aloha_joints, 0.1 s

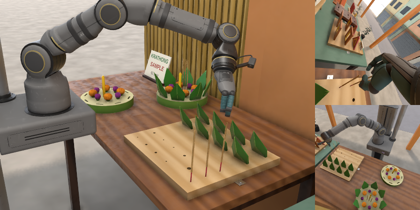R joints 43 50 10 59 130 -80 -73, 411 -419 169, -5 -6 -100, -64 -76 7, 7, tips 15 26 90, 15 53 92, 5 37 62. Torso joints 558. Base. Camera -148 -1013 507, 48 80 -36, 86 -51 0
[0.743, 0.880, 0.169, 1.028, 2.277, -1.397, -1.276, 0.09, 0.015, 0.026, 0.090, 0.015, 0.053, 0.092, 0.005, 0.037, 0.062, 0.558, 0.000, 0.000, 0.000]

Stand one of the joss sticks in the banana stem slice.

[0.741, 0.894, 0.168, 1.029, 2.273, -1.386, -1.263, 0.09, 0.014, 0.025, 0.090, 0.015, 0.053, 0.092, 0.005, 0.037, 0.062, 0.558, 0.000, 0.000, 0.000]
